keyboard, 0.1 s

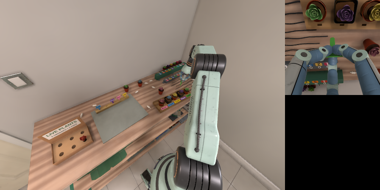R 357 515 679, -5 100 6, -100 -5 0, 1, tips 0 -8 146, 7 3 146, -9 5 147. Base. Head -33 46. Camera 1535, 0 72 69, 100 0 0

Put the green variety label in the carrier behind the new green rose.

> d11 f10 w4 x1
